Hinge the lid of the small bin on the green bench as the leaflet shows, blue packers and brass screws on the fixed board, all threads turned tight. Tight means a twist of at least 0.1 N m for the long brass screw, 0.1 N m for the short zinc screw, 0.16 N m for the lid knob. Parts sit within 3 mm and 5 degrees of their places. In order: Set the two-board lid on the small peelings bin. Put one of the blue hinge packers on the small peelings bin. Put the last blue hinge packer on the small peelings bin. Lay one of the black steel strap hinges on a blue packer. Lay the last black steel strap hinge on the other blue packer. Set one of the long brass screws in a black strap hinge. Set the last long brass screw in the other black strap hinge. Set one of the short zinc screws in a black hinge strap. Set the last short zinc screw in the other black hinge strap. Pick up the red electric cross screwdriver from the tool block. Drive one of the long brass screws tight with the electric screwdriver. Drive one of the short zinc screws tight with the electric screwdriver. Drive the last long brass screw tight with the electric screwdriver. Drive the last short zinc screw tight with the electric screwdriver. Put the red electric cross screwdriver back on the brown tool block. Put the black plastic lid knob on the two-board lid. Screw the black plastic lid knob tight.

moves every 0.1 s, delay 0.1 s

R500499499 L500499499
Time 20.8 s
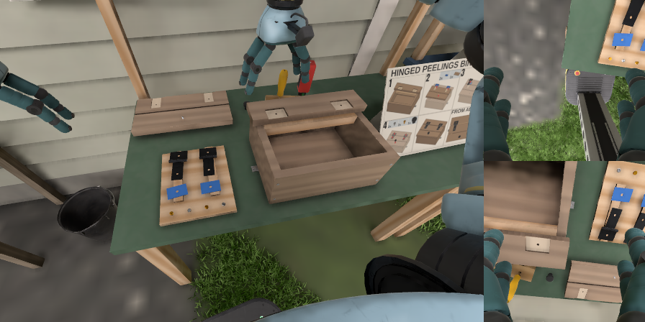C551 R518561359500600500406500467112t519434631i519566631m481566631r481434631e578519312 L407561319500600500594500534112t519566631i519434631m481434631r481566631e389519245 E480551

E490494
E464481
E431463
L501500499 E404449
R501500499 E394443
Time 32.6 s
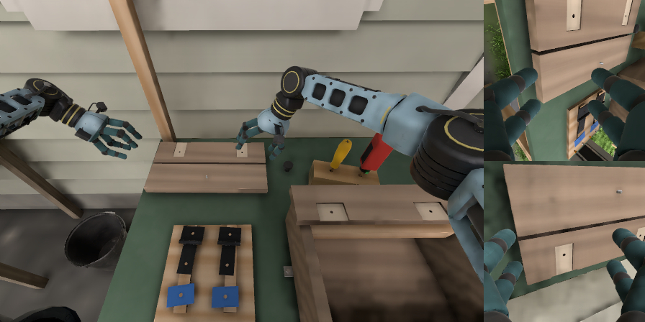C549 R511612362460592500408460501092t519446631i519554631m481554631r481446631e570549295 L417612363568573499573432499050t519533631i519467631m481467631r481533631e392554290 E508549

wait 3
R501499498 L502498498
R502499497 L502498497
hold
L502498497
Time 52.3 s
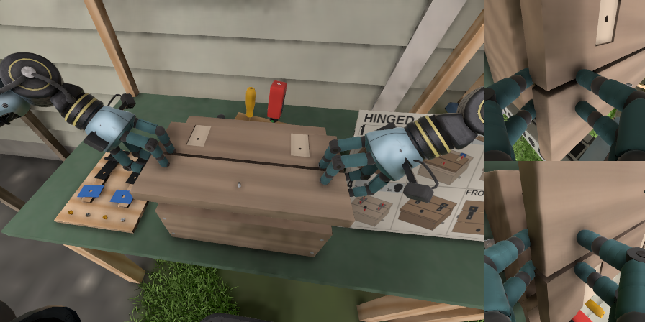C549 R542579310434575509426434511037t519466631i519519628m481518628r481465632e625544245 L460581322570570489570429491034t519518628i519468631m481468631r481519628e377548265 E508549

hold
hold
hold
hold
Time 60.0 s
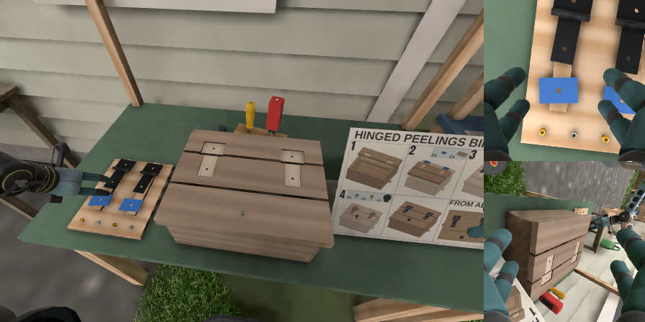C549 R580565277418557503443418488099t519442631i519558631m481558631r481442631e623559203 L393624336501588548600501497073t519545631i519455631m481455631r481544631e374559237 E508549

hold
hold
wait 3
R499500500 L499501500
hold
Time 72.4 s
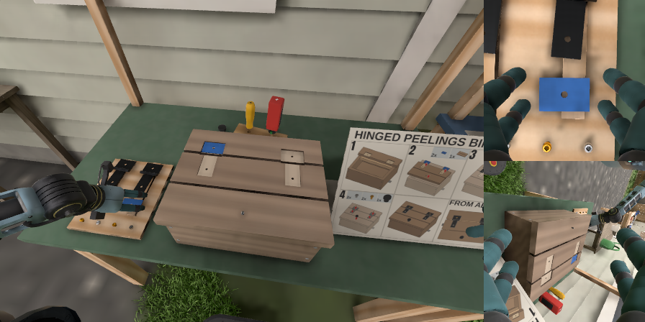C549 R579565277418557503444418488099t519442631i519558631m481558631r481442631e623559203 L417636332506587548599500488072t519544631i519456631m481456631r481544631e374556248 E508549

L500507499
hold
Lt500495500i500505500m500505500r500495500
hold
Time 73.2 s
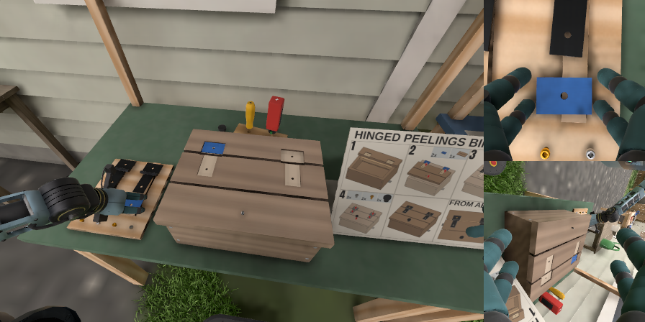C549 R579565277418557503444418488099t519442631i519558631m481558631r481442631e623559203 L417639332506587548599500488060t519538631i519462631m481461631r481539631e374556250 E508549

Lt500495499i500507499m500507499r500493499
Lt500495499i500509499m500509499r500491499
Lt500494500i500509499m500510499r500490499
Lt500502501i500498500m500501500r500499500
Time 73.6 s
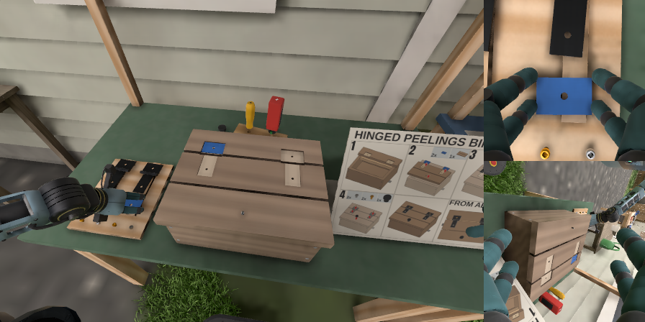C549 R579565277418557503444418488099t519442631i519558631m481558631r481442631e623559203 L417639332506587548599500488048t519533630i519469630m481464631r481536631e374556250 E508549

Lt500503501m500501500
Li500494501m500502500r500498500
hold
Lm500503500
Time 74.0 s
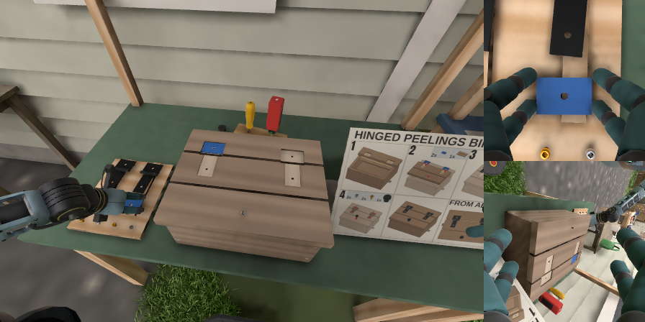C549 R579565277418557503444418488099t519442631i519558631m481558631r481442631e623559203 L417639332506587548599500488054t519535631i519465631m481463631r481537631e374556250 E508549

hold
L500497499m500504500r500496500
L501487500
L504473503m500504500
L513457509498500500500
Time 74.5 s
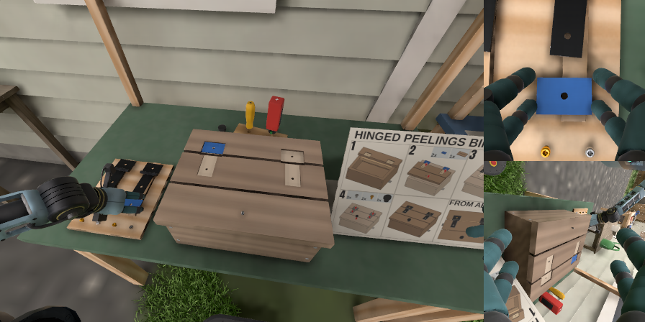C549 R579565277418557503444418488099t519442631i519558631m481558631r481442631e623559203 L417637332506587548599500488054t519535631i519465631m481463631r481537631e374556249 E508549

L523446515496500500500m500505500r500495501
L531439521495500500500
L535435524494500501500r500495500
L537434526494500501500m500505500
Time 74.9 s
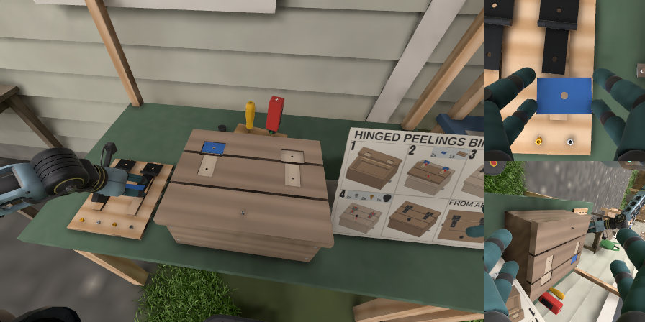C549 R579565277418557503444418488099t519442631i519558631m481558631r481442631e623559203 L423621337506589545599500488054t519535631i519465631m481464631r481537632e374555252 E508549

L539434525494501501500m500506500r500494499
L545439523494501501500
L553447520494501501500m500506499
L563461514494500501500r500494499e532473562
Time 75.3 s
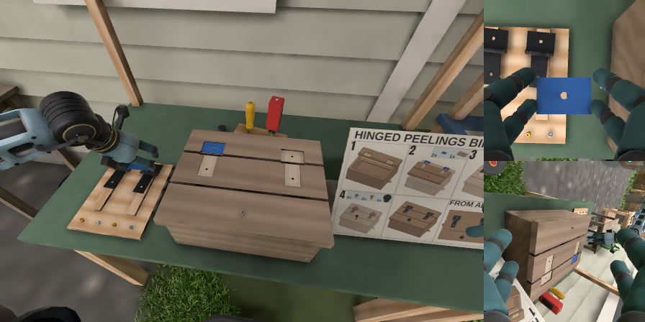C549 R579565277418557503443418488099t519442631i519558631m481558631r481442631e623559203 L435602344505592539599500488054t519535631i519465631m481464632r481536632e377551267 E508549

L571476508494500500500m500507499
L576488503494500500500
L579495500494501500500
L580498499495501500500m500507499r500493499
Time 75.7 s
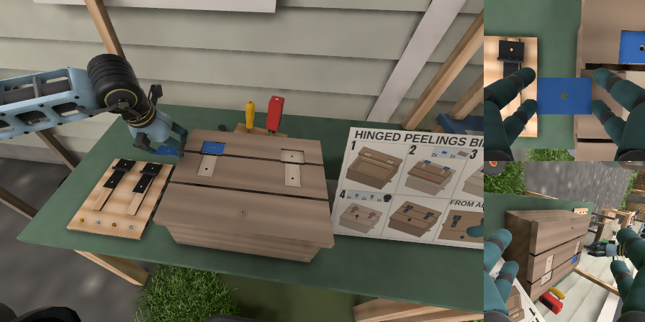C549 R579564277418557503443418488099t519442631i519558631m481558631r481442631e623559203 L459594347504595532599500488054t519535631i519465631m481464631r481536631e391542290 E508549

L580500498495501500500
L580501498495501500500m500508499
L580501498495500500500e569491538
L580501498495500500500
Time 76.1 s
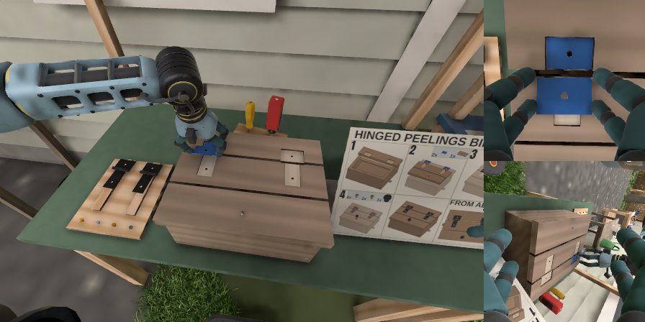C549 R579564277418557503443418488099t519442631i519558631m481558631r481442631e622559203 L480595347503596527599500487054t519535631i519465631m481464631r481536631e405539301 E508549

L580501498495500500500r500492499
L580501498495501500500m500508499
L580500498494501500500
L579500498495501499500
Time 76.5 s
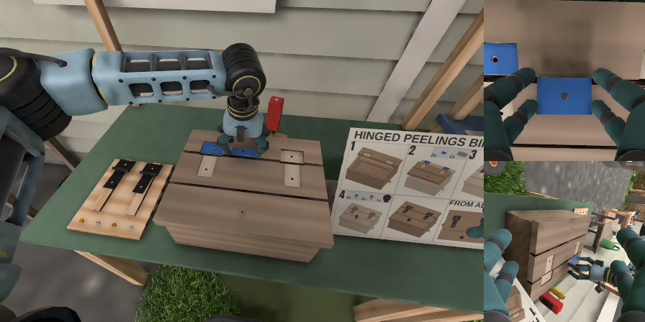C549 R579565276418557503443418488099t519442631i519558631m481558631r481442631e622559202 L504595346502598521599501487054t519535631i519465631m481464631r481536631e427538310 E508549

L577501498495501499500m500509499
L567501498496501499500r500491499
L553501499497500499500
L533500499
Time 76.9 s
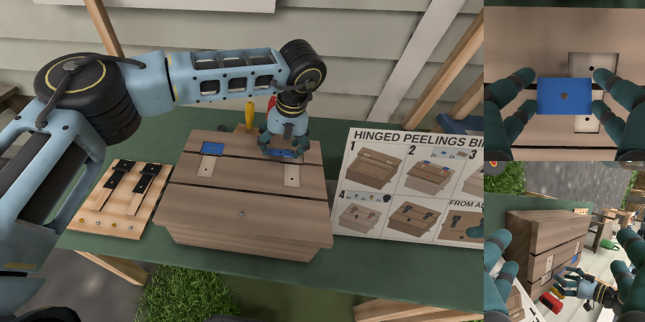C549 R579565276418557503443418488099t519442631i519558631m481558631r481442631e622559202 L527595346501599515599501486054t519535631i519465631m481464631r481536631e451540311 E508549

L517499500500500499500
hold
Lm500510499r500490499
L499500500
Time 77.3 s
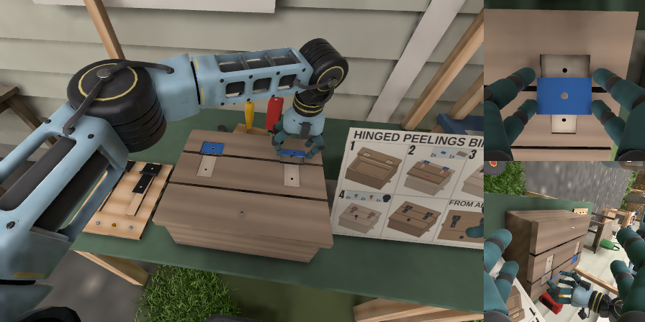C549 R579565276418557503444418488099t519442631i519558631m481558631r481442631e622559203 L533595346502599514599500487054t519535631i519465631m481464631r481536631e461541309 E508549

hold
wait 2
L497499499
Lr500489498
hold
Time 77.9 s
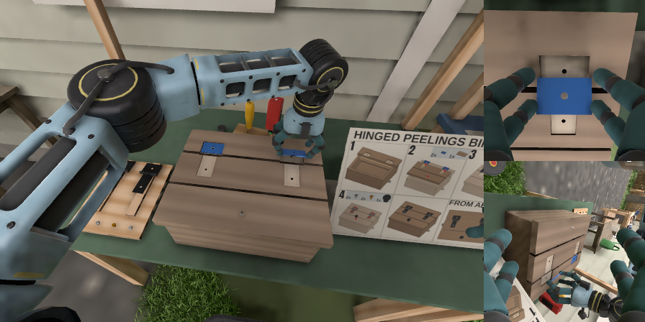C549 R579565276418556503444418488099t519442631i519558631m481558631r481442631e622559203 L533596346502599514599500486054t519535631i519465631m481464631r481536631e461541309 E508549

Lm500511499
hold
hold
L500505505499500500500r500489499
L501510510
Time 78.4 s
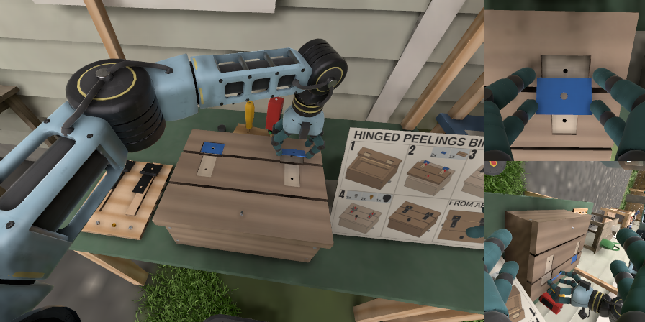C549 R579565276418556503444418488099t519442631i519558631m481558631r481442631e622559203 L533595346502599514599500486054t519535631i519465631m481464631r481535631e461541310 E508549

L501514513m500512499
L501515513499501500500
L501513509
L500511506t500506500i500494500m500506500r500495500
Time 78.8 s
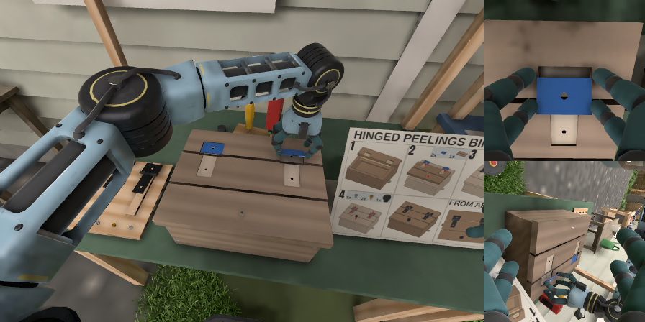C549 R579565276418557503444418488099t519442631i519558631m481558631r481442631e622559202 L534599349502599513599500486054t519535631i519465631m481464631r481536631e463543309 E508549

Lt500507500i500493500m500503500r500497500
L499504501m500502500r500498500
Lt500503500m500502500r500499500
Lm500501499r500499500
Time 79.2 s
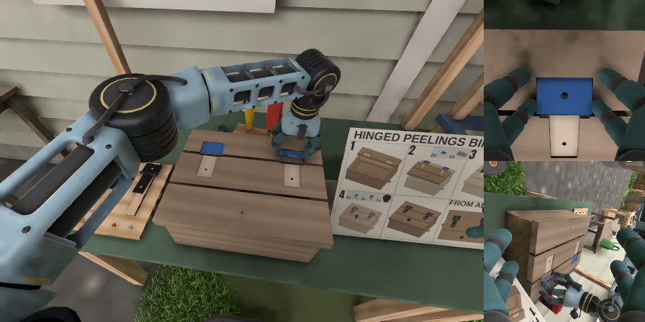C549 R579565276418556503444418488099t519442631i519558631m481558631r481442631e622559202 L534602351502599512599500486065t519541631i519459631m481464632r481537631e465545309 E508549

Lm500500499r500501500
Lm500499499r500501500
Lm500498500r500502500
Lm500497500r500502500
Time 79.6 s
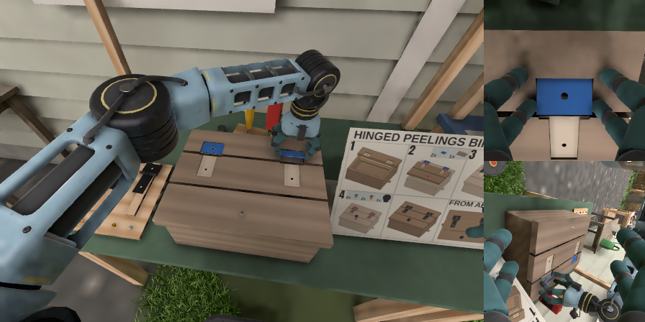C549 R579565276418556503444418488099t519442631i519558631m481558631r481442631e622559203 L534602351502599512599500486067t519542631i519458631m481463631r481538631e465545309 E508549

Lm500496500r500503500
Lr500503500
Lr500503500
hold
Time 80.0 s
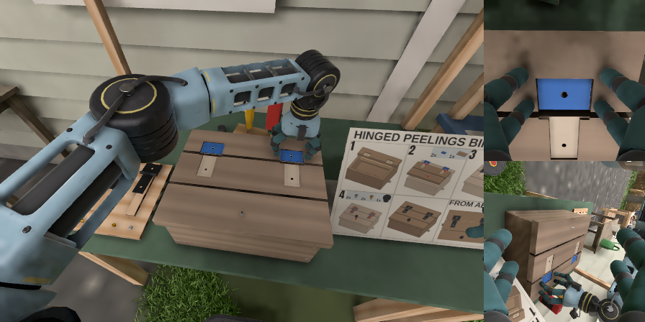C549 R579565276418556503444418488099t519442631i519558631m481558631r481442631e622559202 L534602351502599512599500486067t519542631i519458631m481460631r481540631e465545309 E508549

L498497499t500503500i500497500m500496500r500504500
L494489499
L487480500t500503500
L468479503501500499500
L449485505502500499500
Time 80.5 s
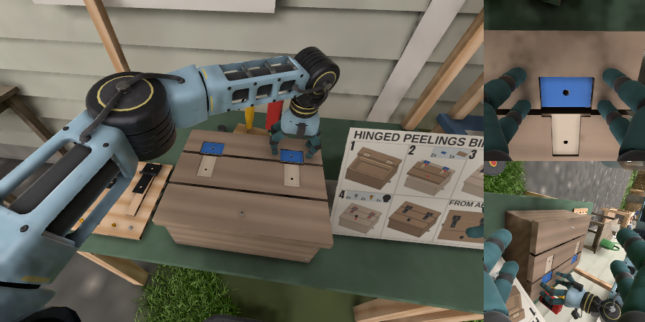C549 R579565276417556503444418488099t519442631i519558631m481558631r481442631e622559202 L533600351502599512599500486072t519544631i519456631m481456631r481544631e463544309 E508549

L433492507503501499500
L425496508
L422497508502501500500
L422498508502501500500
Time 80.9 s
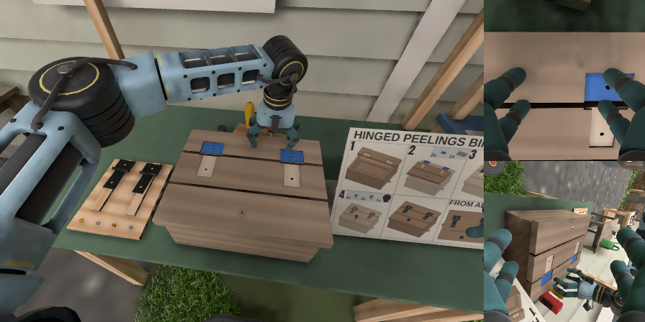C549 R579565276417556503444418488099t519442631i519558631m481558631r481442631e622559202 L517596354503599515599499485073t519545631i519456631m481455631r481544631e445541312 E508549

L421498508503501500500e432496489
L421498508503501500500
L420498509503501500500
L420499509503501500500
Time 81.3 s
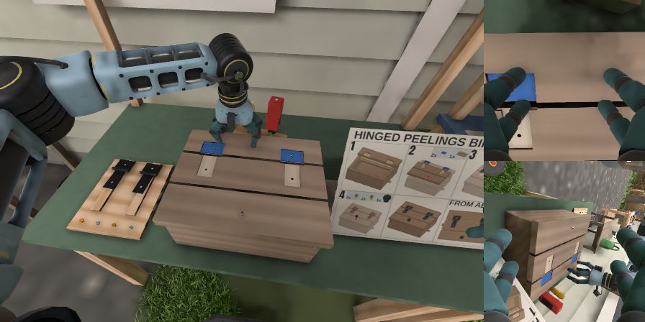C549 R579565276417556503444418488099t519442631i519558631m481558631r481442631e622559202 L494596356504598519599499484073t519545631i519456631m481455631r481544631e424540310 E508549

L420499509503501500500
L421499508503501500500
L421498508
L422499508503501500500
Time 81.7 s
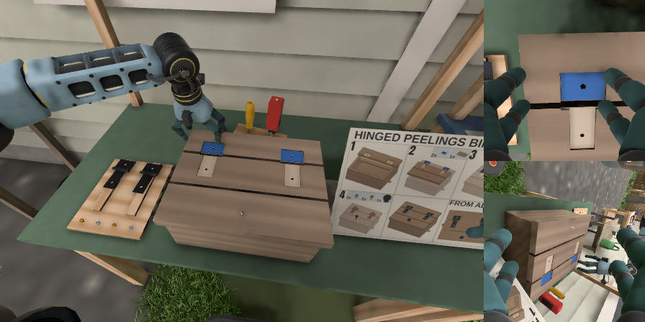C549 R579565276417556503444418488099t519442631i519558631m481558631r481442631e622559202 L471595360505597522598499482073t519545631i519456631m481455631r481544631e406541302 E508549

L422503508503501500500
L423509508503501500500
L426518507503501501500e470510469
L429528507503501501500e474510470
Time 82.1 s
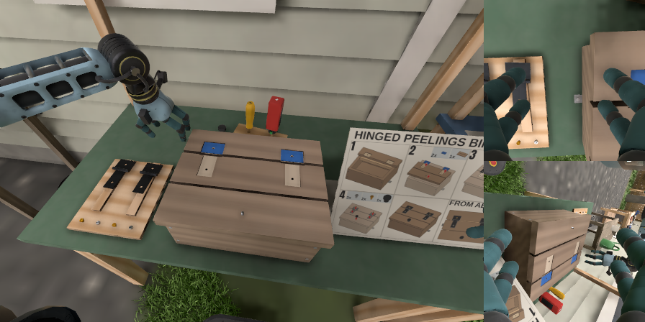C549 R579565277417556503444418488099t519442631i519558631m481558631r481442631e622559203 L448596363506597525598499481073t519545631i519456631m481455631r481544631e393544292 E508549

L432537506504501500500
L435542505504501500500
L436544505504501500500
L437545505504501500500
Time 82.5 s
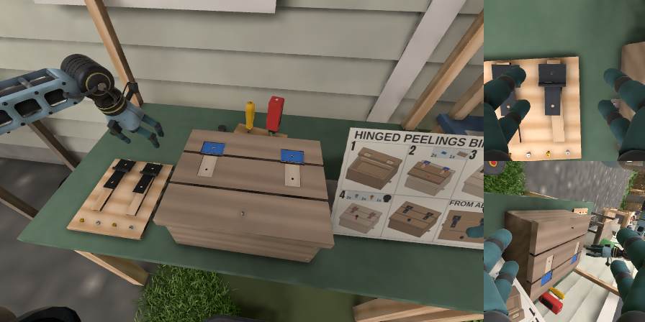C549 R579565277418556503444418488099t519442631i519558631m481558631r481442631e623559203 L427605365507596528598499480073t519545631i519455631m481455631r481544631e385548283 E508549

L437545504504501500500
L439544504504501500500
L447538503
L458530503
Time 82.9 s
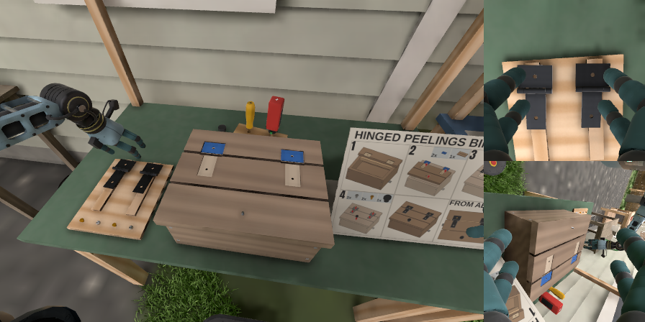C549 R579565277418557503444418488099t519442631i519558631m481558631r481442631e623559203 L408619367508595531598499479073t519545631i519455631m481455631r481544631e382552278 E508549

L473519501502500500500
hold
hold
hold
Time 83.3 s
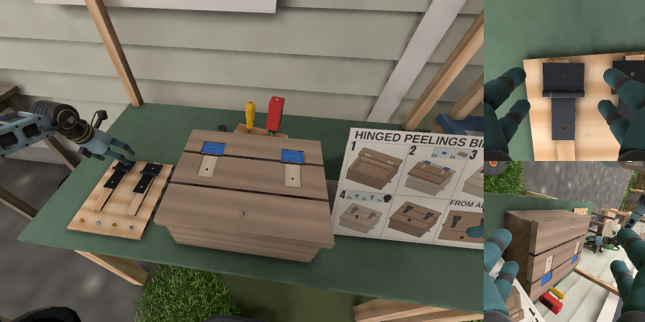C549 R579565277418557503443418488099t519442631i519558631m481558631r481442631e623559203 L398627368508594533598499478073t519545631i519455631m481455631r481544631e382554277 E508549

hold
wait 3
L502499500
hold
hold
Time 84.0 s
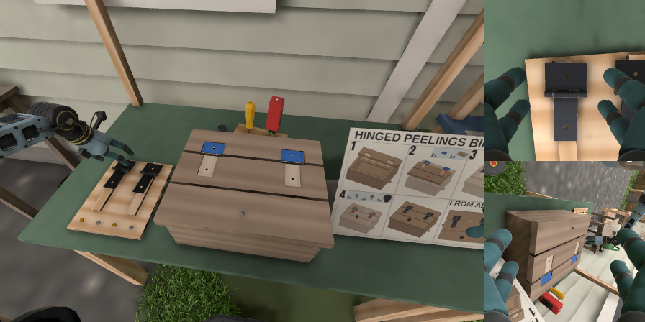C549 R579565277418557503444418488099t519442631i519558631m481558631r481442631e623559203 L398627368508594533598500478073t519545631i519455631m481455631r481544631e382554277 E508549

hold
hold
L500508499
L501516499
L501522499
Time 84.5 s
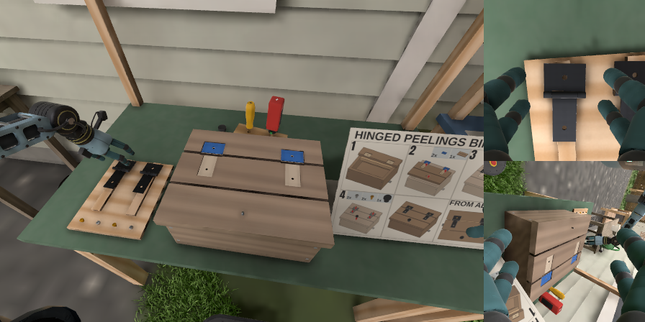C549 R579565277418557503444418488099t519442631i519558631m481558631r481442631e623559203 L398627368508594533598500478073t519545631i519455631m481455631r481544631e382554277 E508549

L501523500
L501522499
L500518499
L500513499
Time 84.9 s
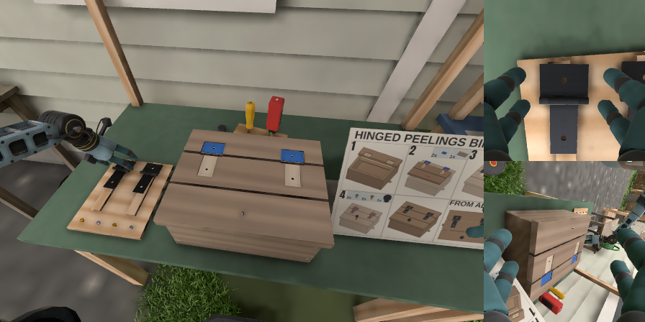C549 R579565277418557503443418488099t519442631i519558631m481558631r481442631e623559203 L398634368508594533598500478073t519545631i519455631m481455631r481544631e383556279 E508549

hold
hold
Lt500495500i500505500m500507500r500494500
Lt500489500i500511500m500513500r500488500
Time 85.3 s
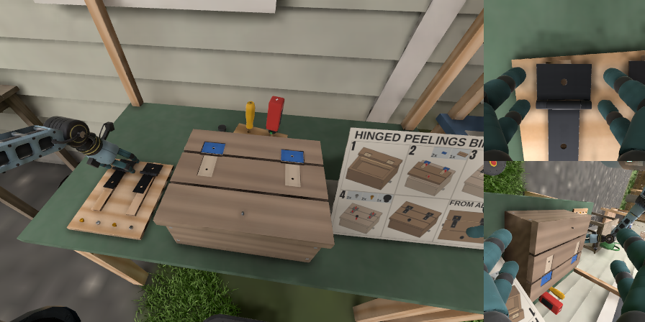C549 R579565277418557503444418488099t519442631i519558631m481558631r481442631e623559203 L398638368508594533598500478073t519545631i519455631m481455631r481544631e383557280 E508549

Lt500489500i500511500
Lt500498500i500503500m500504500r500497500
L500499499t500496499i500509499m500510499r500491499
Lt500491498i500516497m500519497r500482497
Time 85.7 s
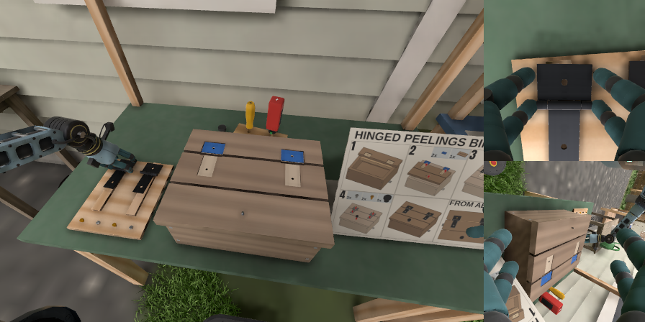C549 R579565277418557503444418488099t519442631i519558631m481558631r481442631e623559203 L398638368508594533598500478054t519535631i519465631m481464631r481537631e383557280 E508549

Lt500486497i500522495m500524495r500476495
Lt500490498i500516496r500477495
Lt500504501i500491502m500504500r500496500
Lt500508502r500495500
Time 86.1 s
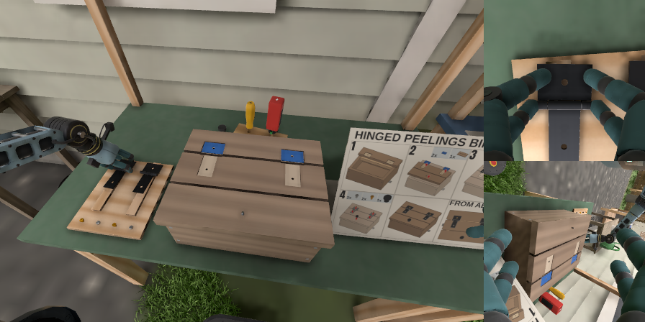C549 R579565277418557503444418488099t519442631i519558631m481558631r481442631e623559203 L398638368508594533598500478026t519524629i519482628m481465631r481536631e383557279 E508549

Lm500505500r500494500
Lm500506500r500493500
Lm500507500r500492499
Lm500508500r500491499
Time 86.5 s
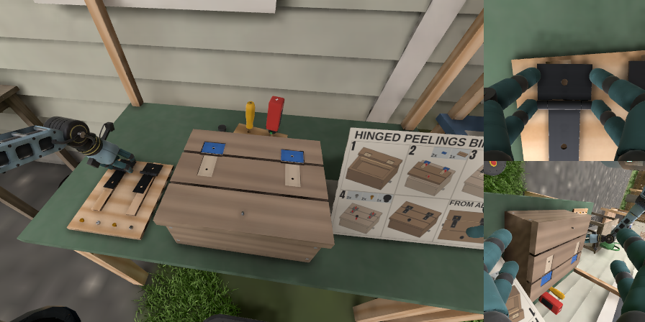C549 R579565277418557503444418488099t519442631i519558631m481558631r481442631e623559203 L398638368508594533598500478047t519532631i519469631m481464631r481536632e383557279 E508549

Lm500509499r500490499
L500497499m500510499r500490499
L501487499r500489499
L505475498m500511499r500488499
L517463496m500512498r500488498
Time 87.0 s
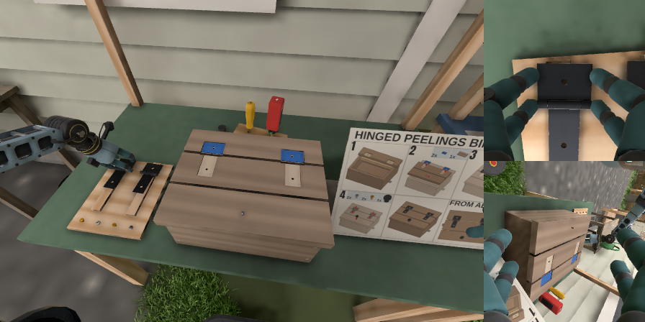C549 R579565277418557503443418488099t519442631i519558631m481558631r481442631e623559203 L398636368508594533598500478048t519532631i519468631m481464632r481536632e383557279 E508549

L530455493499499501500r500487498
L543451490498499501500m500513498r500486498e498486499
Re500501501 L550448489497499501500m500514498
L554448488497499500500m500515498r500485498
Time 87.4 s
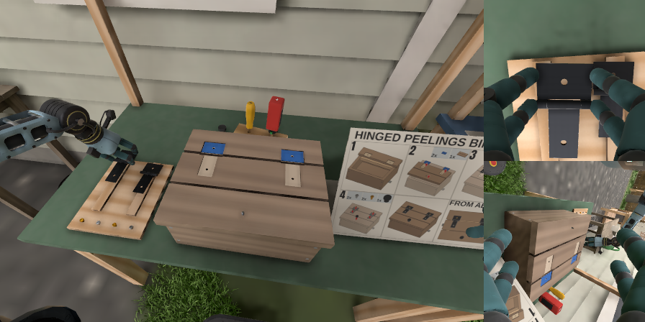C549 R579565277418557503444418488099t519442631i519558631m481558631r481442631e623559203 L407624366507594533598500479048t519532631i519468631m481464631r481535631e382554277 E508549

L556448487497498500500r500485497
L556448487497498500500m500516497r500484497
L556448487497498500500m500517497
L558450486497498500500r500483497
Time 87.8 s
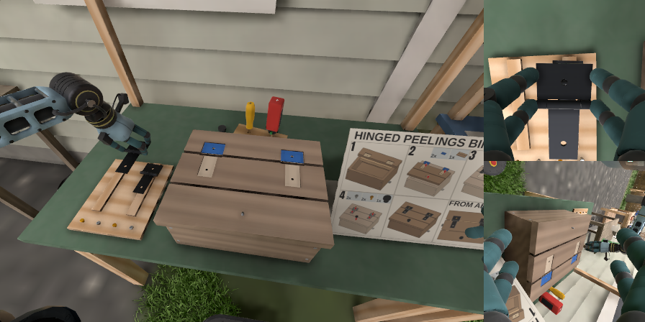C549 R579565277418557503443418488099t519442631i519558631m481558631r481442631e623560203 L423608363506595531598500481048t519532631i519468631m481464631r481535631e383551279 E508549

L561455486497498500500m500518497e518481524
L566466485m500519496r500482496
L570478485497498501500
L573490484m500520496r500481496
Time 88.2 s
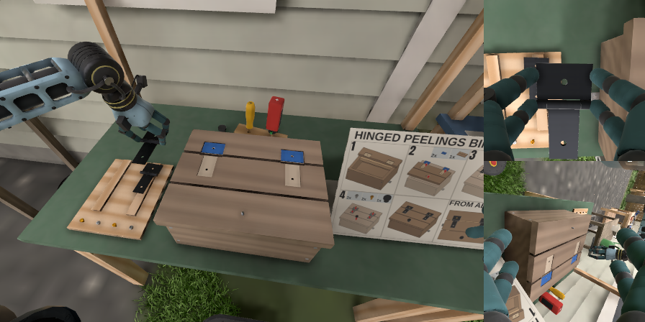C549 R579565277418557503443418488099t519442631i519558631m481558631r481442631e623560203 L442595359505596528598500483048t519532631i519468631m481464631r481535631e387546285 E508549

L574499484497498500500m500520496r500480496
L574505484m500521496
L571507484497499500500m500521495r500479495
L561506486498499500500m500522495
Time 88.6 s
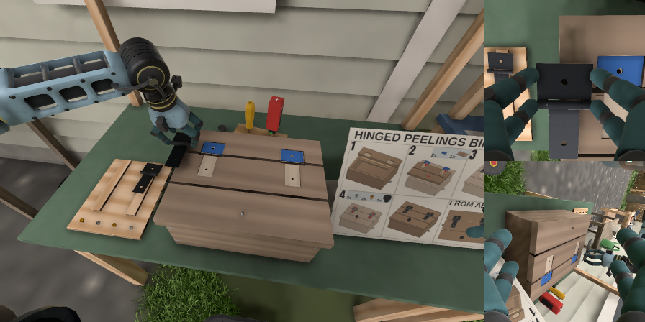C549 R579565277418557503443418488099t519442631i519558631m481558631r481442631e622560203 L464595355504597526599500485048t519532631i519468631m481465631r481535631e397542295 E508549

L549505488m500523495r500478495e534496522
L531503492r500477495e522496513
Lm500524495
Lm500524494r500476495
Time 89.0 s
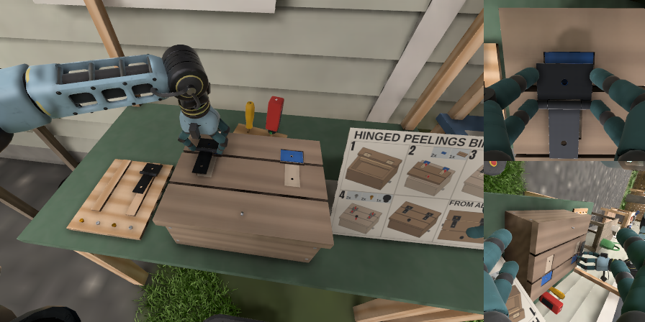C549 R579565276418556503444418488099t519442631i519558631m481558631r481442631e622560203 L478597351503597524599501486048t519532631i519468631m481465631r481535631e408541303 E508549

Lm500525494
Lr500475494
Lm500526494
Lr500474494
Lm500527493r500473494
hold
L498499499m500528493r500472493
hold
Lm500529492r500471493
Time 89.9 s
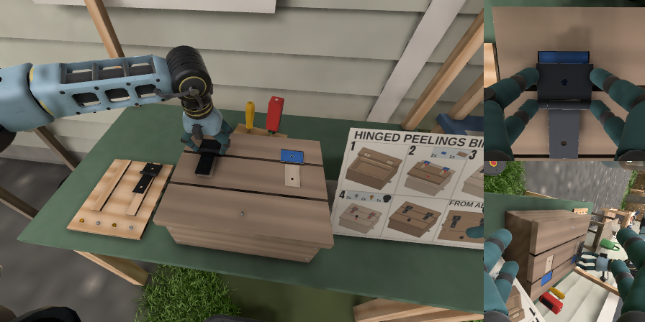C549 R579565276418556503444418488099t519442631i519558631m481558631r481442631e622560203 L479597351503597524599500485048t519532631i519468631m481465631r481535631e409541304 E508549

hold
Lm500530492r500470493
Lr500470492
Lm500531491r500469492
L499502501499499500500
L500508506m500532491r500468491
L500513508498499500500
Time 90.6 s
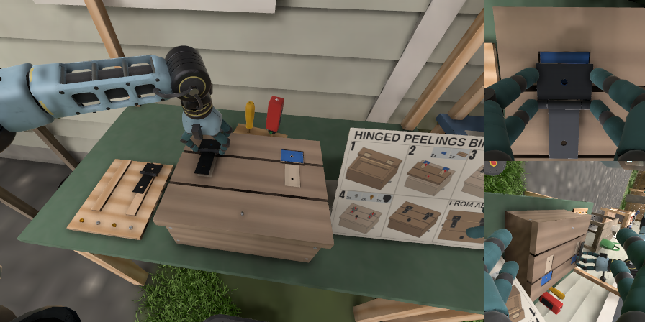C549 R579565276418556503444418488099t519442631i519558631m481558631r481442631e622560203 L479597352503597524599500486048t519532631i519468631m481465631r481535631e409541304 E508549

L500514508m500533490r500467491
L500512505t500510500i500490500m500523494r500477495
Lm500522495r500478495
Lm500521495r500479496
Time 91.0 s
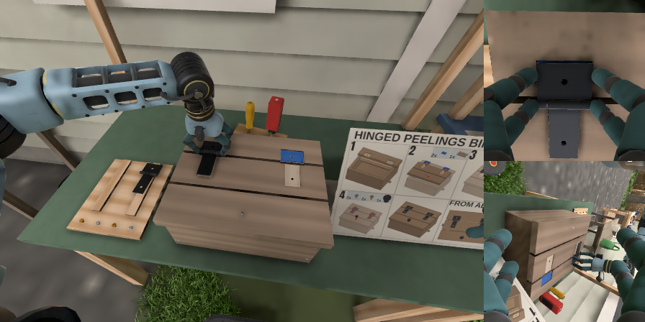C549 R579565276418557503444418488099t519442631i519558631m481558631r481442631e622560203 L479602354503597522599500486056t519536631i519464631m481465631r481535631e410543305 E508549

L499500499m500520496r500481496
Lm500518496r500482496
Lm500517497r500483497
Lm500516497r500484497
Lm500515497r500486497
Lm500514498r500487498
